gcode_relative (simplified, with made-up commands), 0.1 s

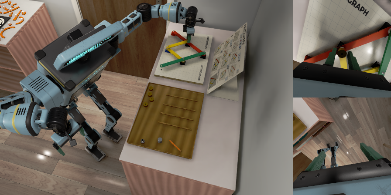R 394 -338 236, 0 0 -100, 0 -100 0, 110. L 344 730 74, 0 0 -100, 63 -78 0, 35. Base. Camera 994 -493 1239, -39 45 -80, 78 62 -4

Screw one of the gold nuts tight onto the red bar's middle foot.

T2 G91 G1 X0.4 Y0.0 Z-0.7 A0.0 B0.0 C11.8 S35.4
